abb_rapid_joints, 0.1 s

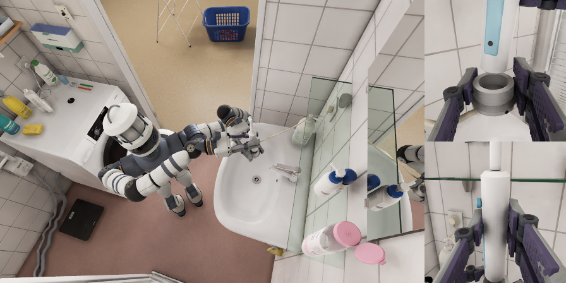R joints 145 -20 106 68 42 30 74, 321 374 1303, 39 91 11, 92 -39 0, 25. L joints 29 74 -117 141 74 84 37, 330 379 1206, 100 4 -3, 4 -100 0, 43. Torso joints 403. Camera 651 102 2053, -46 16 -87, 46 88 -9
T_ROB_R: MoveAbsJ [144.7,-19.9,106.3,68.1,42.5,30.3,74.3], vmax, fine, tool0;
T_ROB_R: g_MoveTo 24.9;
T_ROB_L: MoveAbsJ [29.0,74.5,-117.3,140.6,74.3,84.4,37.0], vmax, fine, tool0;
T_ROB_L: g_MoveTo 42.9;
Set_torso [402.6];

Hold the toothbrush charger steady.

T_ROB_R: MoveAbsJ [143.9,-19.6,106.1,69.5,40.9,30.8,74.9], vmax, fine, tool0;
T_ROB_R: g_MoveTo 0.0;
T_ROB_L: MoveAbsJ [29.0,74.7,-117.4,140.7,74.3,84.3,37.2], vmax, fine, tool0;
T_ROB_L: g_MoveTo 33.1;
